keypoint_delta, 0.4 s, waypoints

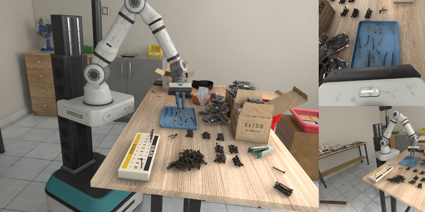R 116 364 1046, 6 71 -71, -100 1 -7, 12. Base. Camera 412, 1 33 94, 100 -4 0

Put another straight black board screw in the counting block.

R500527454500501501500501501 B500500500
